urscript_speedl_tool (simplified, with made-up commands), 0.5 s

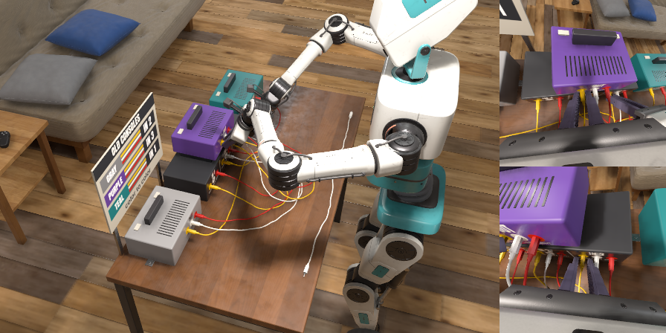R -44 1286 1470, -55 83 -6, 29 26 92, 22. L -86 1190 1343, -41 83 37, 30 -26 92, 16. Base. Camera 1343, 0 70 72, 100 1 0

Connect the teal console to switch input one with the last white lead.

right: speedl(in_tool([-0.005, 0.001, -0.021, 0.00, 0.00, 0.00]), a=5)
right: rq_move(212)
left: speedl(in_tool([-0.006, -0.002, -0.019, 0.00, 0.00, 0.00]), a=5)
left: rq_move(212)
set_base([0.000, 0.000, 0.000])
